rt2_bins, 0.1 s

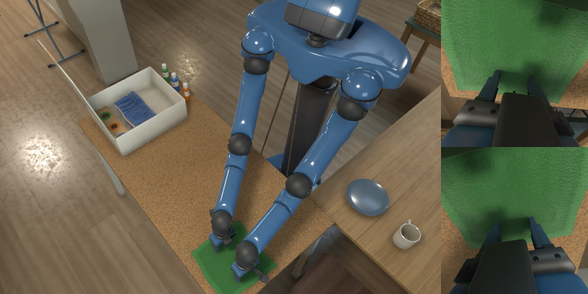R 680 38 16, 0 0 -100, 95 -31 0, 60. L 724 175 16, 0 0 -100, -95 30 0, 60. Base. Camera 1091 370 1408, -47 -37 -81, -60 80 -2

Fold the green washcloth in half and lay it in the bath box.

0 128 128 128 128 128 129 93 128 128 128 129 128 127 93 128 128 128
